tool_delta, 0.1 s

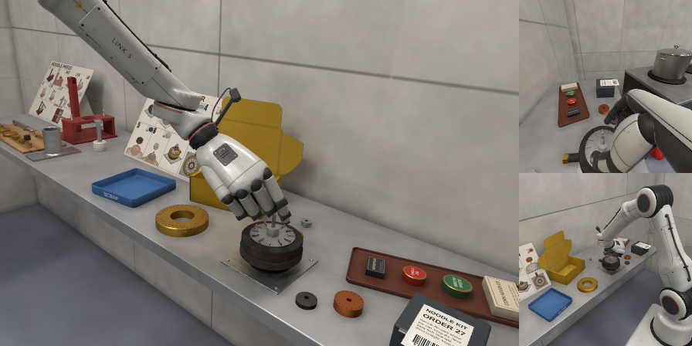R 52 348 708, 49 82 28, 50 0 -87, 42, tips 21 23 177, 21 111 178, 9 62 105, -14 57 93, -31 56 84. Camera 1285, 3 36 93, 100 -7 0

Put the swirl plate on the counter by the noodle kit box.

R493500510501500500501t500500500i500500500m500500500r500501499l501500500
